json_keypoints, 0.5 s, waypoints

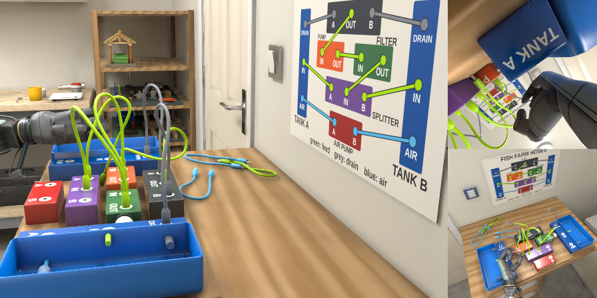R 535 235 154, 50 -81 30, 86 51 -6, 6, tips 22 38 129, 24 75 131, 8 52 89, -13 49 80. Base. Camera 584 -833 371, 22 94 -25, 97 -22 0
{"arm": {"points": [474.6, 332.6, 118.0, 523.9, 228.6, 154.4, 546.3, 242.0, 152.7], "thumb": [22.4, 38.2, 128.8], "index": [23.9, 74.6, 130.8], "middle": [8.0, 52.3, 89.4], "ring": [-13.5, 48.6, 79.7]}, "base": [0.0, 0.0, 0.000]}

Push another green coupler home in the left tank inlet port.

{"arm": {"points": [522.6, 333.9, 146.8, 544.8, 217.0, 126.7, 569.7, 224.8, 126.0], "thumb": [22.0, 37.9, 128.9], "index": [24.2, 74.5, 130.8], "middle": [8.0, 52.5, 88.7], "ring": [-13.5, 48.6, 79.8]}}
